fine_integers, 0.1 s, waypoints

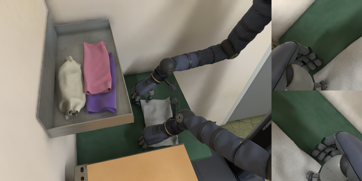R 512 -281 18, 5 0 -100, 100 3 5, 33, tips 15 23 124, 21 71 125, 4 71 125, -12 72 122, -28 74 109. L 546 -75 17, 4 -1 -100, -96 26 -5, 33, tips 15 -23 124, 21 -70 125, 4 -70 125, -13 -71 122, -28 -74 110. Camera 713 286 818, -18 -62 -76, -96 28 -1
51230,-28126,1803,21602,22302,557,3316,1496,2273,12413,2102,7092,12545,417,7085,12546,-1239,7167,12162,-2788,7390,10914,54592,-7515,1696,-18911,24733,-584,3283,1513,-2256,12422,2115,-7037,12506,375,-7039,12540,-1296,-7140,12179,-2796,-7358,10959

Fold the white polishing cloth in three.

51236,-28140,1626,21601,22302,556,3303,1513,2225,12412,2102,7006,12544,412,7138,12552,-1240,7325,12162,-2775,7415,10913,54599,-7470,1333,-18888,24733,-403,3235,1481,-2316,12423,2123,-7015,12507,373,-7011,12543,-1294,-7209,12177,-2790,-7342,10958
